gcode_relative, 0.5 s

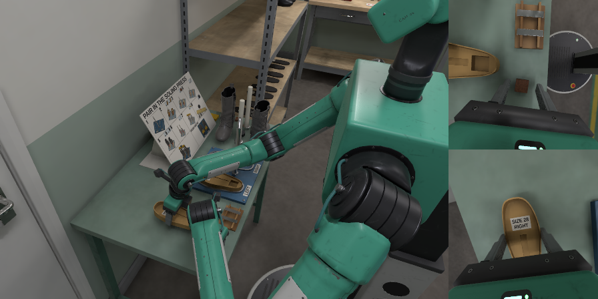R 581 62 42, 19 -1 -98, -4 -100 0, 72. L 415 111 42, -4 -30 -95, -99 13 0, 56. Base. Camera 198 667 906, 26 -73 -63, -93 -36 4

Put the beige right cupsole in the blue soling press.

T1 G91 G1 X-79.6 Y-78.3 Z25.0 A0.0 B0.0 C0.0 S68.1
T2 G91 G1 X0.0 Y-0.3 Z0.0
